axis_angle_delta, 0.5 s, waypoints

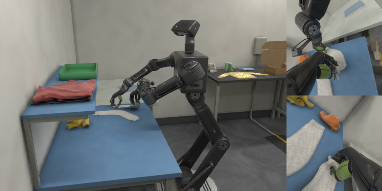R 538 -339 834, 1 -1 -100, 99 -14 1, 23, tips 17 36 120, 21 71 124, 4 77 124, -13 79 122, -27 81 109. L 373 -224 886, 1 -2 -100, -61 79 -2, 0, tips 15 -59 116, 26 -56 124, 2 -58 125, -12 -54 122, -27 -55 109. Base. Camera 446 1651 1574, -6 -95 -31, -100 7 -1

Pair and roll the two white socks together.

right position: -0.2 0.0 -0.2; rotation: -0.06 0.99 -0.11 0.2; gripper: 6.7; thumb: -0.2 -3.2 0.4; index: 0.0 1.6 0.1; middle: -0.1 0.9 0.1; ring: 0.0 0.4 0.0; little: 0.0 0.5 0.0
left position: 0.0 0.0 0.0; thumb: 0.6 -1.8 -1.3; index: -0.6 1.9 -0.9; middle: 0.2 1.2 -0.5; ring: 0.0 -0.1 0.0; little: 0.0 -0.1 0.0
base: 0.0 0.0 0.0
